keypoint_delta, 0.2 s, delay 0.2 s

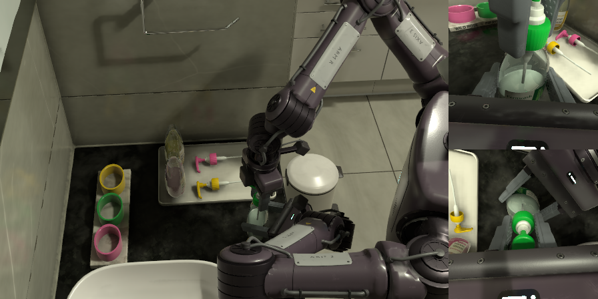R 83 1053 826, 0 100 0, 37 0 -93, 31. L 75 1124 831, -82 34 47, 49 0 87, 62. Base. Camera 2014, 0 73 68, 100 0 0

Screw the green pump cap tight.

R500501499529499473471499531 L500500500496500490505500508 B500500500
